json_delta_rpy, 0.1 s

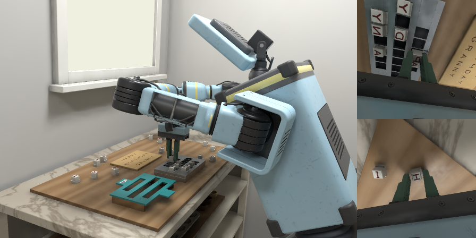R 642 -281 40, 0 -1 -100, -63 -78 1, 27. L 417 35 65, 0 -1 -100, 100 8 0, 17. Base. Camera -176 1075 471, 47 -85 -21, -87 -49 5

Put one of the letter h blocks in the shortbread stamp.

{"right": {"position": {"x": -0.6, "y": 0.7, "z": -0.9}, "grip": 0.12}, "left": {"position": {"x": -0.4, "y": 0.9, "z": -3.2}, "grip": 0.11}}
